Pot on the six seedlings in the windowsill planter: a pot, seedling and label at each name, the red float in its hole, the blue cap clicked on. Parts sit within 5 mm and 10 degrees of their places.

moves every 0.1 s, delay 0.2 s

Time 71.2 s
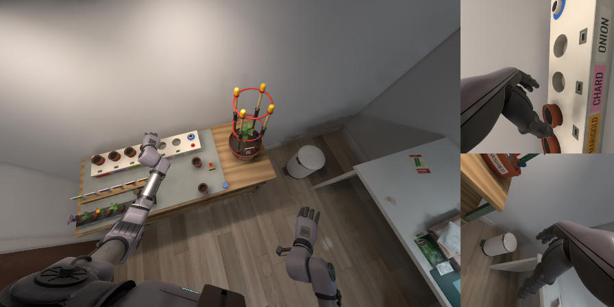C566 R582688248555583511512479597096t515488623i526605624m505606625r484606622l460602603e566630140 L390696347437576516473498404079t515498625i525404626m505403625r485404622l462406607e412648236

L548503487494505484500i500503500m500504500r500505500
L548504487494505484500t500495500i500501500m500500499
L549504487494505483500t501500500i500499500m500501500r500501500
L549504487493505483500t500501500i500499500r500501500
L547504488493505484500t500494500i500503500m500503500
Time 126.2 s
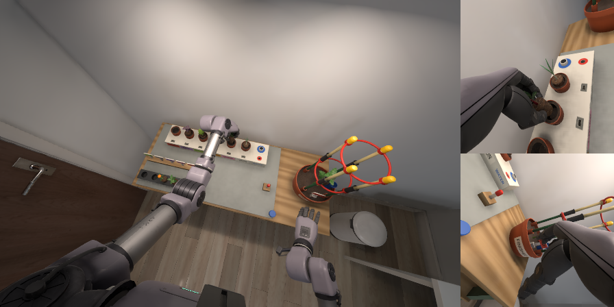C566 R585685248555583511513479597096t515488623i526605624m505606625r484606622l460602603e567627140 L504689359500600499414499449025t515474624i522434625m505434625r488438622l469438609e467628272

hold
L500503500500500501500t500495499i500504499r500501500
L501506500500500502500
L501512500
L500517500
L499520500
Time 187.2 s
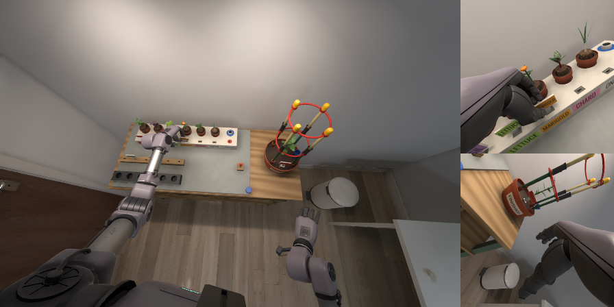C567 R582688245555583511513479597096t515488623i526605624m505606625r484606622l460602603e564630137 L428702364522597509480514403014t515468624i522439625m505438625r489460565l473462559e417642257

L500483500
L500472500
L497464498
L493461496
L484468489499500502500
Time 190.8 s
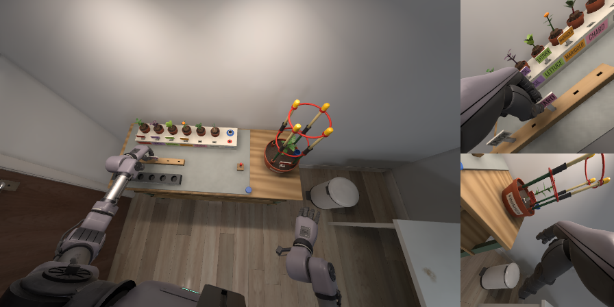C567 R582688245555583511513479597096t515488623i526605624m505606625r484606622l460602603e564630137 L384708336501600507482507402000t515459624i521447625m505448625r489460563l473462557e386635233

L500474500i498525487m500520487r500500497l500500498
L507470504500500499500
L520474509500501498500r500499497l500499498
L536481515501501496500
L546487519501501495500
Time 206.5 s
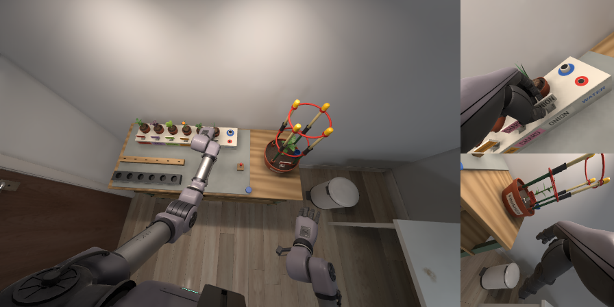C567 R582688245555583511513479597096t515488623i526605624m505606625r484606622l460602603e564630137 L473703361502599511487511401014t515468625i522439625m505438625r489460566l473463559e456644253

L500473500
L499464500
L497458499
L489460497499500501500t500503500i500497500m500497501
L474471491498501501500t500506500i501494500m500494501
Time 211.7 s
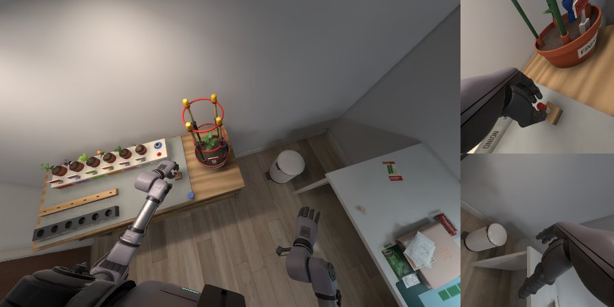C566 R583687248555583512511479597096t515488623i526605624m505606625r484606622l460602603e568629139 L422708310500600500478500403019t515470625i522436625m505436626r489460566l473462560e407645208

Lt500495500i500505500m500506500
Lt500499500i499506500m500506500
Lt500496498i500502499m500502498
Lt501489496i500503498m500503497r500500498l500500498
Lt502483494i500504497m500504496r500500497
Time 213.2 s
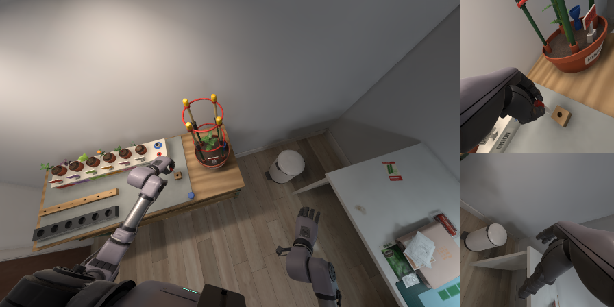C566 R583687247555583512511479597096t515488623i526605624m505606625r484606622l460602603e568629139 L416695316500600500478500403008t515465624i522441625m505443625r488459558l473462554e394639214

L461486541
L465495538500499500500
L470505532m500506498r500499499l500499499
L478511522
L488512512
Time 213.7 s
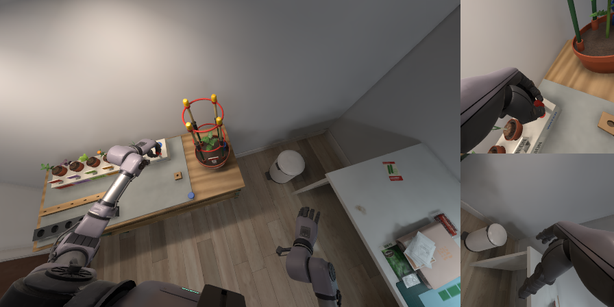C566 R583687248555583512511479597096t515488623i526605624m505606625r484606622l460602603e568629139 L397689336500600500478500402008t515465624i522441625m505443625r488458556l472461551e386632233

L496510505
hold
hold
hold
hold
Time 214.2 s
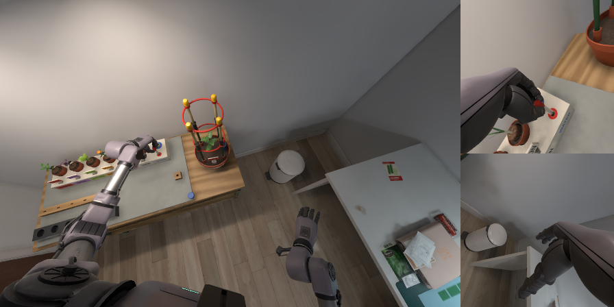C566 R583687248555583512511479597096t515488623i526605624m505606625r484606622l460602603e568629139 L393693341500600500478500402008t515465624i522441625m505443625r488457556l472460551e388633237

hold
L499500499
hold
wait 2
L500503499504500500500
L500505498507500500500
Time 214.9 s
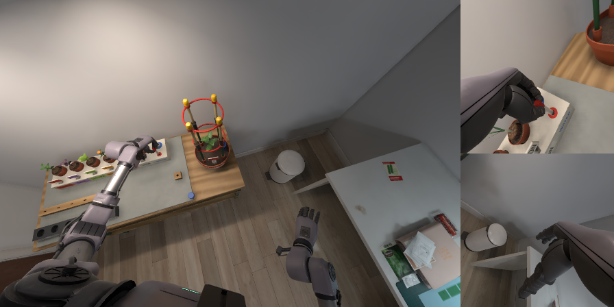C566 R583687248555583512511479597096t515488623i526605624m505606625r484606622l460602603e568629139 L393693340500600500478500402008t515465624i522441625m505443625r488457556l472460551e388633236

L500506497
L500504499
L500503500
L500505500
hold
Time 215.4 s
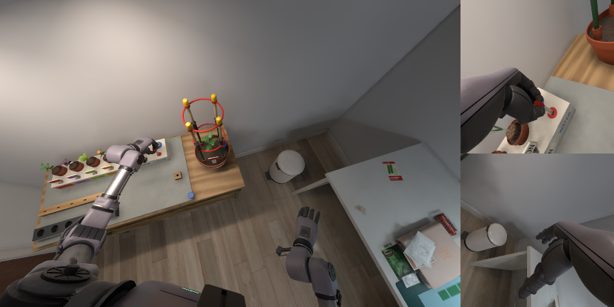C566 R583687248555583512511479597096t515488623i526605624m505606625r484606622l460602603e568629139 L392695340500600506478506403008t515465624i522441625m505443625r488457556l472460551e388634234

hold
hold
hold
L500508500
L500516500
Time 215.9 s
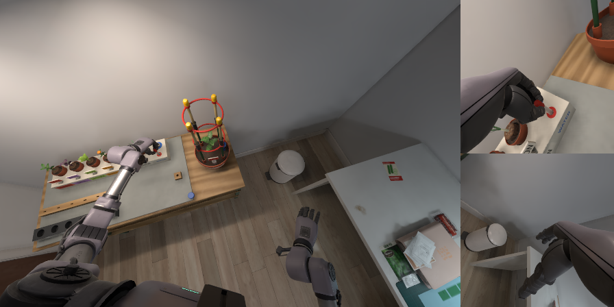C566 R583687248555583512511479597096t515488623i526605624m505606625r484606622l460602603e568629139 L392696340500600506479506403008t515465624i522441625m505443625r488457556l472460551e388634234

L501519500
L500517500t501490497i500505499m500505498
L500511500t500497499i500502499m500502499
L500505500t500501500i500499500m500499500
L500501500
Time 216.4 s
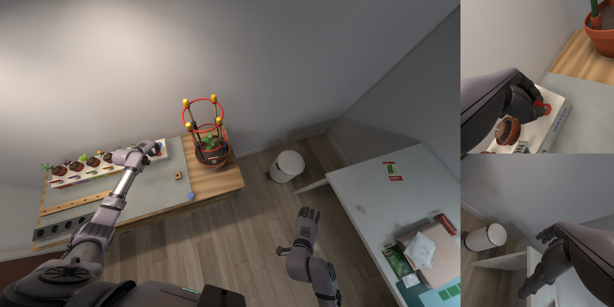C566 R583687248555583512511479597096t515488623i526605624m505606625r484606622l460602603e568629139 L392704340500600506479506403008t515465624i522440625m505442625r488457556l472460551e393637235

Li500499500m500499500
Lt500501500i500499500m500499500
Lt500503500i500497500m500497500
Lt500508500i501493500m500491500r500501503l500501502
Lt500506500m500492500r500502506l500501504
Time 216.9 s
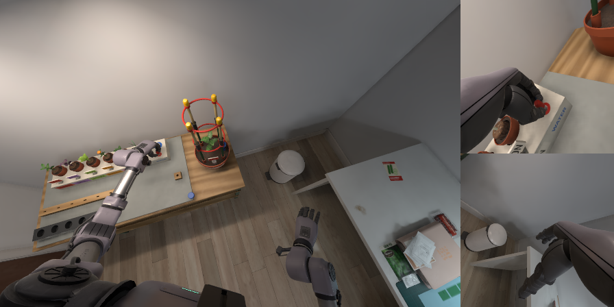C566 R583687248555583512511479597096t515488623i526605624m505606625r484606622l460602603e568629139 L392704340500600506478506403013t515467624i522438625m505440626r488457556l472460551e393637235

Li500497500m500495500r500502508l500501505
Ll500501505
Lr500500504l500501504
Ll500501503
Lr500500502l500501502
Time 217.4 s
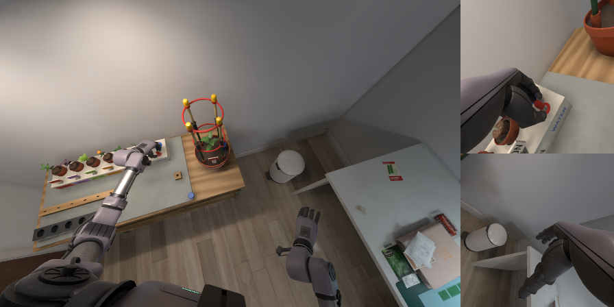C566 R583687248555583512511479597096t515488623i526605624m505606625r484606622l460602603e568629139 L392704340500600506478506403025t515473624i522433625m505432626r489460564l473462557e393637235

hold
hold
L500497500
L500492500
L501485499t500503500i500497500m500498500
L503477496500501500500t500506500i501493500m500494500
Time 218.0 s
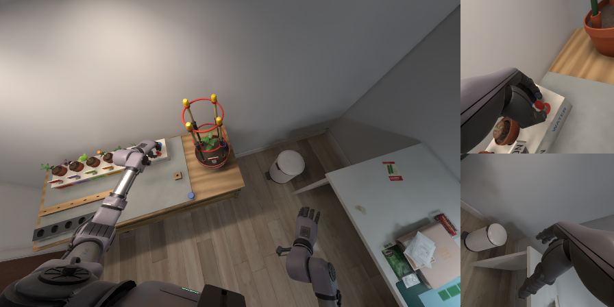C566 R583687248555583512511479597096t515488623i526605624m505606625r484606622l460602603e568629139 L392703340500600506478506403026t515473624i522433625m505432626r489460566l473463559e392637235

L509473489500502500500t500509500i501491500m500491500
L519478478500503500500t500508500i501493500
L530489467499504499500
L535502461498505499500
L536512460498506500500
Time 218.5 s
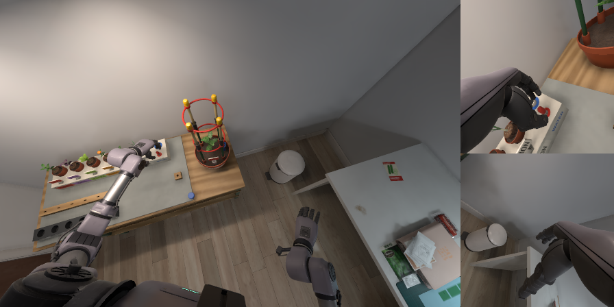C566 R583687248555583512511479597096t515488623i526605624m505606625r484606622l460602603e568629139 L400692331500600506475506403044t515483624i523423625m505423626r489460566l473463559e386633225

L536517460499506500500
L536519460499505500500
L535519460498505500500
L535519461498505500500
L536519460498506499500
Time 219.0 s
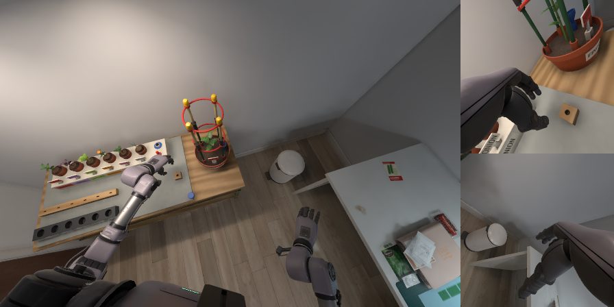C566 R583687247555583512511479597096t515488623i526605624m505606625r484606622l460602603e567629139 L418700311500600504466503406045t514484624i523423625m505423626r489460566l473463559e396639208

L535518461499506499500
L536518460499505500500
L535519461498505500500
L531518465498505500500
L524516473499504500500
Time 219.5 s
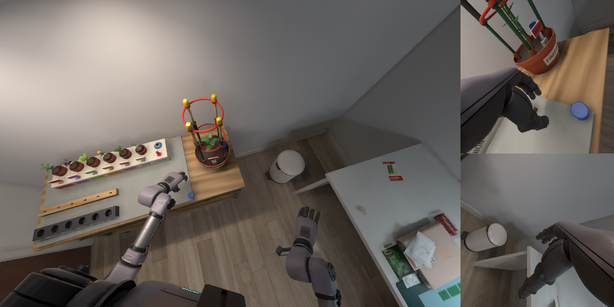C566 R583687247555583512511479597096t515488623i526605624m505606625r484606622l460602603e567629139 L437710290500600501457501410045t514484624i523423625m505423626r489460566l473463559e416644191

L515514483
L508511491
L503506497
hold
hold
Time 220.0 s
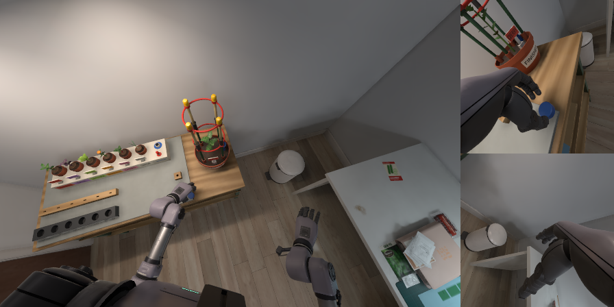C566 R583687248555583512511479597096t515488623i526605624m505606625r484606622l460602603e567629139 L444716282500600500454500411045t515484624i523423625m505423626r489460566l473463559e426644185

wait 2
L499503500500501500500
L498507499t500498500i500501500m500502499
L498514499t500495500i500505500m500506500
L500518500m500505500
L501513501t500496500i500504500m500505500
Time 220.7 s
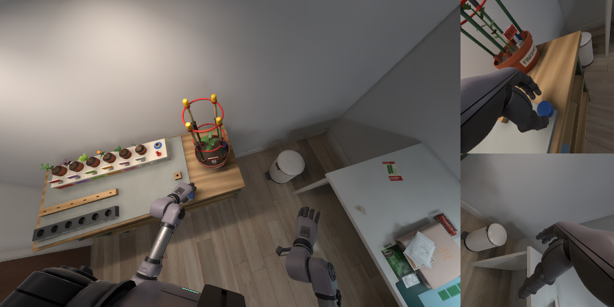C566 R583687248555583512511479597096t515488623i526605624m505606625r484606622l460602603e568629139 L444718282500600500453500412044t515483624i523424625m505424625r489460566l473463559e426644185

Lt500496500i500504500m500505500
Li500504500m500505500
Lt500496500i500504500m500505500
Lt500501500i500504500m500500499
Li500502500
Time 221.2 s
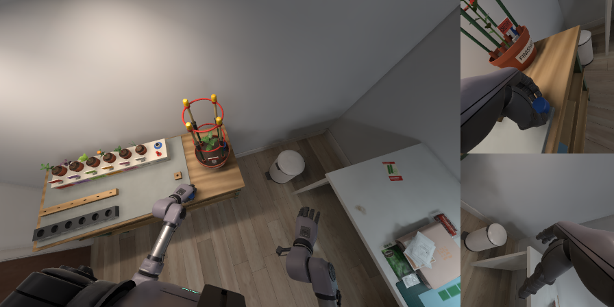C566 R583687247555583512511479597096t515488623i526605624m505606625r484606622l460602603e568629139 L444722282500600500453500412032t515478624i522431625m505432626r489460566l473463559e426644187

Lt502483496i500506498m500508497r500500499l500500499
L500495499t504466489i499513496m500516494r500500497l500500498
L499489501t504465488i499515495m500517494l500500497
L494482507500499500500t503470490i499514496m500516494r500500497
L488478516500498500500t503470490i499515496r500500497l500500498
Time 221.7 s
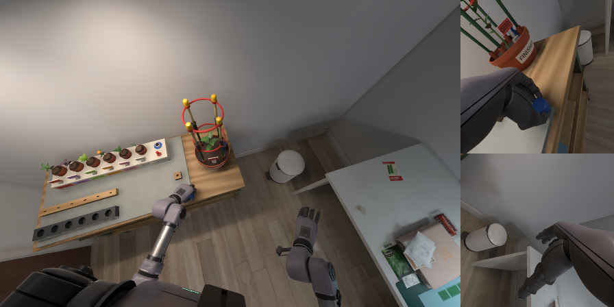C566 R583687248555583512511479597096t515488623i526605624m505606625r484606622l460602603e568629139 L444721282500600500453500412028t515476624i522433625m505433625r489460564l473463558e426644186

L479479528500497500500t503469489m500517494l500500498
L471482538500496500500t503468488i499515495m500517493r500500497l500500498
L467484544500496500500t503467488i499516495l500500498
L466484545500496500500t504466487m500518492r500499497l500499498
L467484544500495500500r500499497l500499498
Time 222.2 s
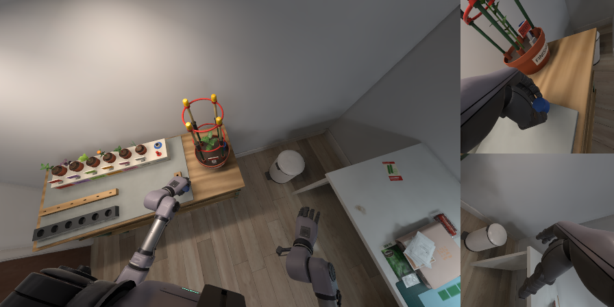C566 R583687248555583512511479597096t515488623i526605624m505606625r484606622l460602603e568629139 L434711294500600500458500409027t515476624i522433625m505433625r489460560l473463554e411644197

L467485543500495500500t504465486i499517494m500519492
L467485544500495500500t504464485r500499498l500499499
L466484545500495500500t505463485m500520491l500499499
L467484544500496500500i499518494r500499499
L467484544500496501500t505461483i498520493m500521490r500499500l500499499
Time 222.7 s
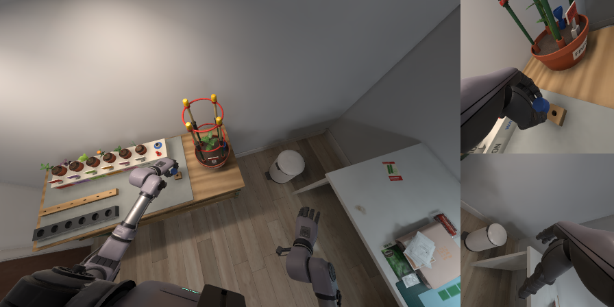C566 R583687248555583512511479597096t515488623i526605624m505606625r484606622l460602603e568629139 L417703317501600500465500406027t514475624i522433625m505433625r488458556l473461552e397641218

L467486544501495501500t506460482m500522490
L466489544501495500500
L465494545500495500500
L467498544500496501500
L473506538501496501500
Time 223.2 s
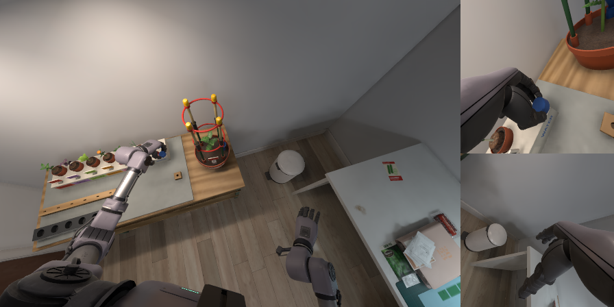C566 R583687247555583512511479597096t515488623i526605624m505606625r484606622l460602603e568629139 L399696340501600500473500404027t514475624i522433625m505433625r488457556l472460551e393636239

L479512529501497501500
L487516516500498501500
L495513508
L499508501
L500503500
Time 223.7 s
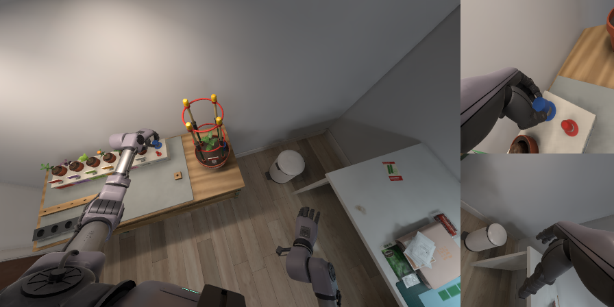C566 R583687248555583512511479597096t515488623i526605624m505606625r484606622l460602603e568629139 L388700355501600500478500402027t514475624i522433625m505433625r488457556l472460551e399633255

hold
hold
L501504499503500507500
L502507499505500513500
L504509498504500510500
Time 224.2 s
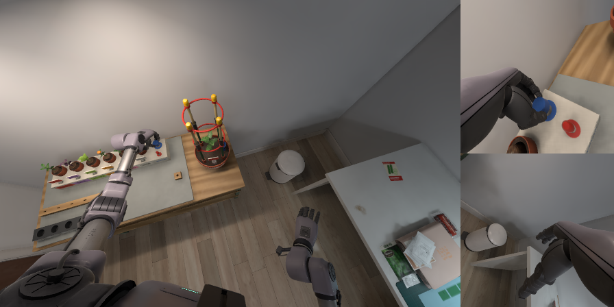C566 R583687248555583512511479597096t515488623i526605624m505606625r484606622l460602603e568629139 L387702355497600501478501402027t514475624i522433625m505433625r488457556l472460551e400634255

L502508500
L499507501
L500508500
L501507499
L500507499
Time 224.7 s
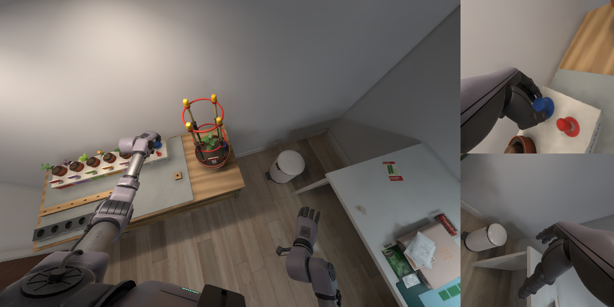C566 R583687247555583512511479597096t515488623i526605624m505606625r484606622l460602603e568629139 L388706355488599505478502403027t514475624i522433625m505433625r488457556l472460551e404637253

L501506498
L502508497
L502510496
L502511495
hold
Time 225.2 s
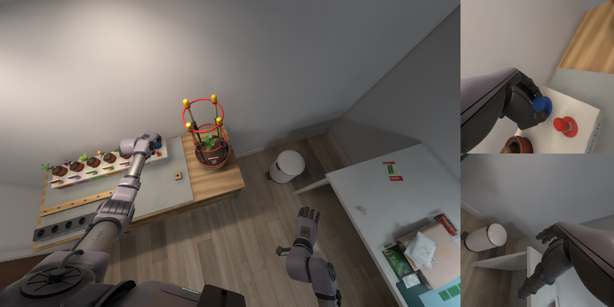C566 R583687248555583512511479597096t515488623i526605624m505606625r484606622l460602603e568629139 L388708355488599506478503403026t514475624i522433625m505434625r488457556l472460551e405637253

L502510495499500500500m500520491
hold
hold
L502507496
L501504498
L501501499
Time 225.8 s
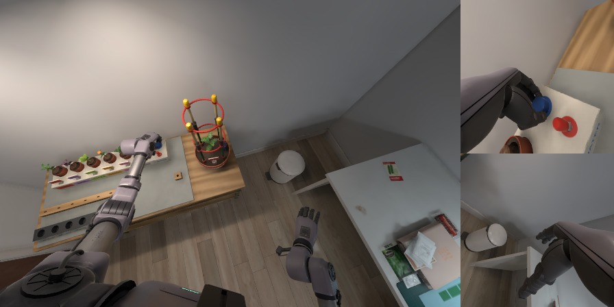C566 R583687248555583512511479597096t515488623i526605624m505606625r484606622l460602603e568629139 L388708355487599506478503403026t514475624i522434625m505433625r488457556l472460551e405637253

L501498500
hold
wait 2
L500499500
L500498500
hold
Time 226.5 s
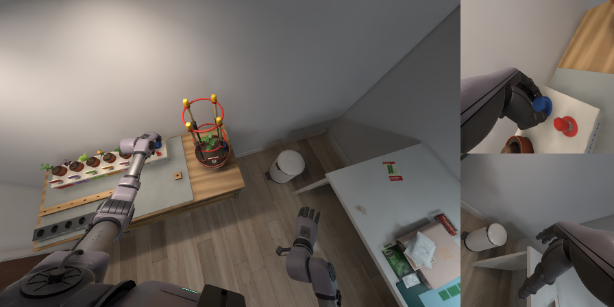C566 R583687248555583512511479597096t515488623i526605624m505606625r484606622l460602603e568629139 L388707355487599505478502403027t514475624i522433625m505433625r488457556l472460551e404637254

hold
L501499500t504469488i499516495m500516493
L501500500t501489498i500505499m500506499
Lt500501500i500499500m500499500
hold
L500501500i500499500
Lt500500499i500499500m500499500
Lt500502500i500497500m500497500
Lt501506500i501493500m500493500r500501503l500501502
Lt501507500i501492500m500492500r500501505l501502505
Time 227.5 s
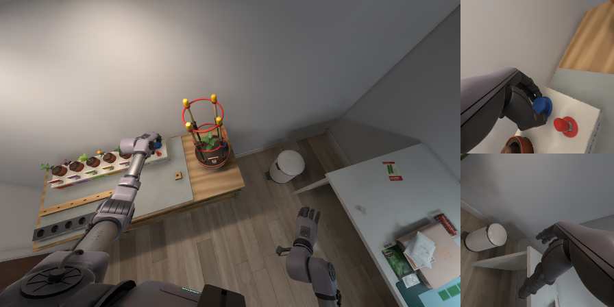C566 R583687248555583512511479597096t515488623i526605624m505606625r484606622l460602603e568629139 L388707355488599505478502403033t514479624i523430625m505430625r488457556l472460551e405637254

Lt501504500i500495500m500495500r500501505l501502506
L500499500t500501500i500499500r500501505l500501505
L500494500t500499501r500501505l500500504
L500487499r500501504
L501475494t500499500
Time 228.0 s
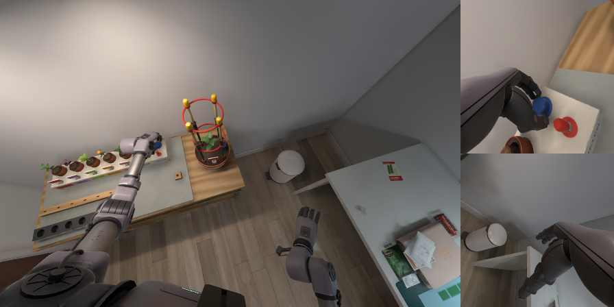C566 R583687248555583512511479597096t515488623i526605624m505606625r484606622l460602603e568629139 L388706355488599505478502403045t515484624i523423625m505423625r489459563l473462558e404637254

L504466486r500501501
L506459475
L509457467
L511457464
L511457464
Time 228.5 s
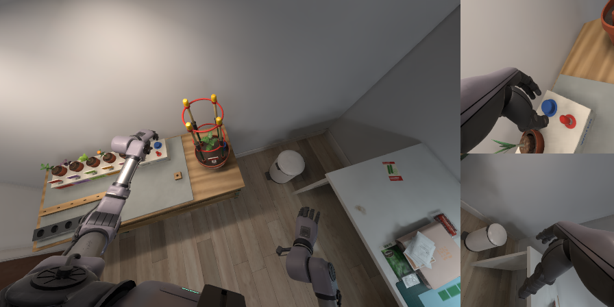C566 R583687247555583512511479597096t515488623i526605624m505606625r484606622l460602603e568629139 L391689346487599505478502403044t515483624i523424625m505423625r489460566l473462559e392635239

L510459466
L509465470
L508475479
L505484486
L502493494
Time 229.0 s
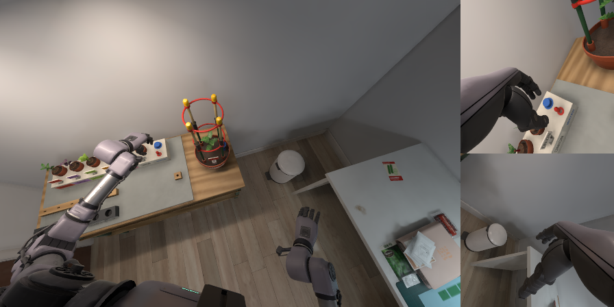C566 R583687247555583512511479597096t515488623i526605624m505606625r484606622l460602603e568629139 L396670330487599505478502403044t515483624i523424625m505423625r489460566l473462559e372619226

hold
hold
L500500500
hold
hold
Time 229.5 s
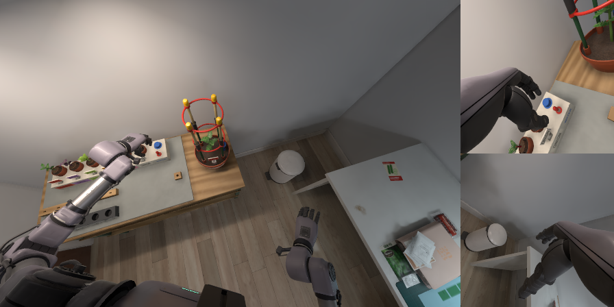C566 R583687248555583512511479597096t515488623i526605624m505606625r484606622l460602603e568629139 L396668329488599505478502403044t515483624i523424625m505423625r489460566l473462559e369616226

hold
hold
hold
hold
hold
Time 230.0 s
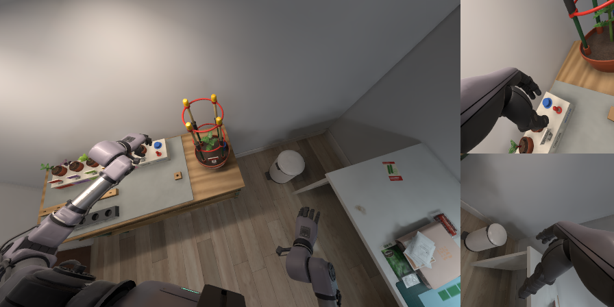C566 R583687248555583512511479597096t515488623i526605624m505606625r484606622l460602603e568629139 L396668329488599505478502403044t515483624i523424625m505423625r489460566l473462559e369616226

done
